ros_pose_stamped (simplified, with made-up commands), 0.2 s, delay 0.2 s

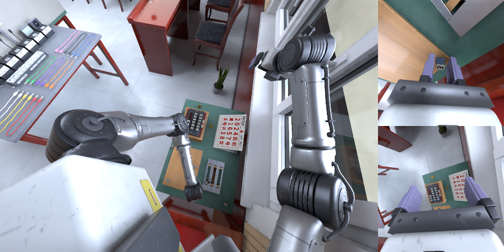R 633 206 517, 35 45 -82, 57 -80 -19, 94. L 172 -20 36, 0 -1 -100, -24 -97 1, 28. Base. Head 57 68. Camera 191 48 875, 20 31 -93, 84 -54 0
right_pose: {position: {x: 0.6325, y: 0.2056, z: 0.5175}, orientation: {x: -0.916, y: -0.267, z: -0.240, w: 0.176}}
right_gripper: {position: 0.0940}
left_pose: {position: {x: 0.1717, y: -0.0200, z: 0.0357}, orientation: {x: 0.992, y: -0.123, z: -0.001, w: 0.003}}
left_gripper: {position: 0.0281}
base: {forward: 0.0000, left: 0.0000, turn_left: 0.000}
head: {pan: 0.998, tilt: 1.188}

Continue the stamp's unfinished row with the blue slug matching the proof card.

right_pose: {position: {x: 0.6326, y: 0.2055, z: 0.5177}, orientation: {x: -0.917, y: -0.267, z: -0.240, w: 0.176}}
left_pose: {position: {x: 0.1718, y: -0.0200, z: 0.0357}, orientation: {x: 0.992, y: -0.123, z: -0.001, w: 0.003}}
left_gripper: {position: 0.0071}
base: {forward: -0.0001, left: -0.0001, turn_left: 0.000}
